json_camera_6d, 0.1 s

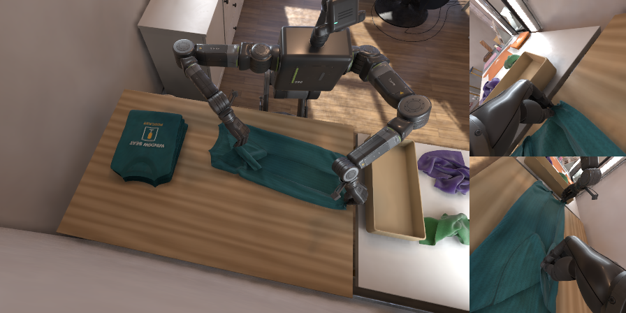R 24 -76 1097, -6 51 86, 87 46 -21, 0, tips 13 48 122, 21 48 125, 2 49 125, -13 47 121, -28 49 109. L 484 190 1031, 1 41 91, -83 -51 24, 0, tips 14 -41 125, 21 -53 126, 4 -48 125, -12 -47 121, -27 -49 109. Base. Camera 1070, -1 -40 -92
{"right": {"position": [0.024, -0.076, 1.097], "rotation": [0.496, -0.732, 0.467, 0.866, 0.456, -0.206], "gripper": 0.000, "thumb": [0.013, 0.048, 0.122], "index": [0.021, 0.048, 0.125], "middle": [0.002, 0.049, 0.125], "ring": [-0.013, 0.047, 0.121], "little": [-0.028, 0.049, 0.109]}, "left": {"position": [0.484, 0.190, 1.031], "rotation": [-0.559, 0.761, -0.331, -0.829, -0.507, 0.235], "gripper": 0.000, "thumb": [0.014, -0.041, 0.125], "index": [0.021, -0.053, 0.126], "middle": [0.004, -0.048, 0.125], "ring": [-0.012, -0.047, 0.121], "little": [-0.027, -0.049, 0.109]}, "base": [0.000, 0.000, 0.000]}

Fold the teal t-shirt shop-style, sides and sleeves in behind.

{"right": {"position": [0.026, -0.082, 1.107], "rotation": [0.510, -0.725, 0.463, 0.858, 0.468, -0.212], "gripper": 0.000, "thumb": [0.020, 0.076, 0.105], "index": [0.019, 0.028, 0.114], "middle": [0.005, 0.039, 0.120], "ring": [-0.013, 0.047, 0.121], "little": [-0.028, 0.049, 0.109]}, "left": {"position": [0.485, 0.189, 1.033], "rotation": [-0.559, 0.761, -0.331, -0.829, -0.507, 0.236], "gripper": 0.000, "thumb": [0.020, -0.081, 0.104], "index": [0.019, -0.029, 0.115], "middle": [0.005, -0.040, 0.120], "ring": [-0.012, -0.048, 0.122], "little": [-0.027, -0.049, 0.109]}, "base": [0.000, 0.000, 0.000]}
